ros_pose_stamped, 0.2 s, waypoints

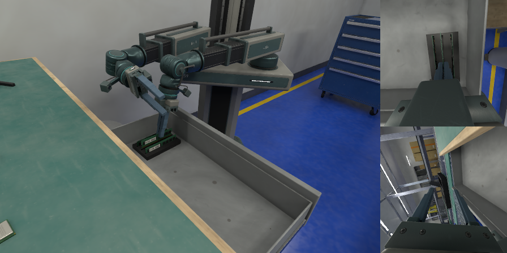R 666 -236 944, 68 71 -20, -33 5 -94, 50. L 536 -263 759, 17 -16 -97, -67 -74 0, 2. Camera 1217 -140 1229, -84 -2 -54, -6 100 5
right_pose: {position: {x: 0.6665, y: -0.2364, z: 0.9440}, orientation: {x: -0.671, y: 0.384, z: -0.155, w: 0.615}}
right_gripper: {position: 0.0499}
left_pose: {position: {x: 0.5364, y: -0.2633, z: 0.7593}, orientation: {x: 0.926, y: -0.358, z: 0.108, w: 0.044}}
left_gripper: {position: 0.0019}

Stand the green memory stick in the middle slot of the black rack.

right_pose: {position: {x: 0.6666, y: -0.2363, z: 0.9440}, orientation: {x: -0.672, y: 0.384, z: -0.154, w: 0.614}}
left_pose: {position: {x: 0.5361, y: -0.2635, z: 0.7590}, orientation: {x: 0.927, y: -0.357, z: 0.109, w: 0.044}}
left_gripper: {position: 0.0000}
